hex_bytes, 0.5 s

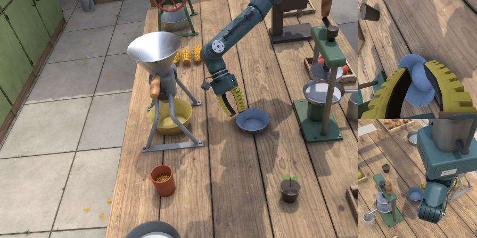R 70 855 925, 29 73 -61, -79 55 28, 26. Base. Camera 1653, -11 67 73, 99 16 0

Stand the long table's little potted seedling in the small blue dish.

BC84B6A9E8068473F2673800800800
